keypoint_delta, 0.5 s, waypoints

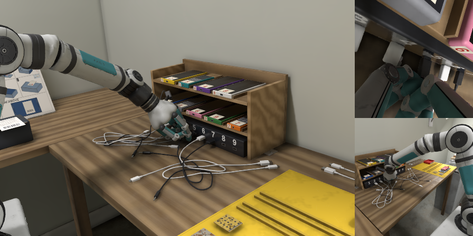R -5 445 1040, 63 77 7, 20 -8 -98, 4, tips 0 1 136, -21 7 90, 2 14 147, 12 8 115, 8 -4 116. Base. Camera 459, -2 34 94, 100 7 0

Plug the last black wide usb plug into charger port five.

R501496500498501507501500493t500482504i501499503m512504501r497485491l508509483 B500500500
